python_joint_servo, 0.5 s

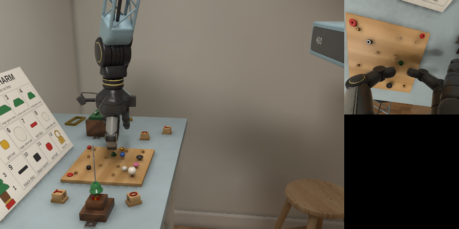R joints -4 62 -25 101 54 26 26, 698 -180 851, 4 -2 -100, 10 -99 3, 26, tips 0 -26 158, 30 122 159, 0 23 160, -30 122 159. Torso joints 679. Base. Camera 482 778 1261, 4 -95 -31, -100 -4 0
arm.servo_j([-0.063, 1.082, -0.437, 1.766, 0.938, 0.459, 0.453])
arm.gripper.move(0.026)
arm.move_thumb(0.000, -0.026, 0.158)
arm.move_index(0.030, 0.122, 0.159)
arm.move_middle(0.000, 0.023, 0.160)
arm.move_ring(-0.030, 0.122, 0.159)
torso.move(0.679)
base.move(0.000, 0.000, 0.000)

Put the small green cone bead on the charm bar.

arm.servo_j([-0.100, 1.142, -0.484, 1.711, 0.919, 0.512, 0.566])
arm.move_thumb(0.000, -0.026, 0.157)
arm.move_index(0.030, 0.126, 0.156)
arm.move_middle(0.000, 0.024, 0.160)
arm.move_ring(-0.030, 0.125, 0.157)
